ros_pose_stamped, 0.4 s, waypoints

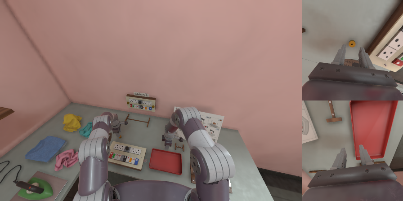R 430 -114 121, 1 1 -100, -99 11 0, 41. L 557 318 70, 0 0 -100, -100 -7 0, 41. Base. Camera 30 3 914, 77 2 -64, 2 -100 0
right_pose: {position: {x: 0.4304, y: -0.1141, z: 0.1211}, orientation: {x: -0.668, y: 0.744, z: 0.004, w: 0.007}}
right_gripper: {position: 0.0407}
left_pose: {position: {x: 0.5567, y: 0.3177, z: 0.0701}, orientation: {x: 0.731, y: -0.683, z: 0.001, w: 0.001}}
left_gripper: {position: 0.0407}
base: {forward: 0.0000, left: 0.0000, turn_left: 0.000}

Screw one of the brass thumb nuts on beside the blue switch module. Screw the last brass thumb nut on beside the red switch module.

right_pose: {position: {x: 0.4387, y: -0.2693, z: 0.1199}, orientation: {x: -0.691, y: 0.723, z: -0.003, w: 0.005}}
left_pose: {position: {x: 0.5569, y: 0.3171, z: 0.0689}, orientation: {x: 0.730, y: -0.684, z: 0.002, w: -0.002}}
base: {forward: 0.0001, left: -0.0001, turn_left: 0.000}
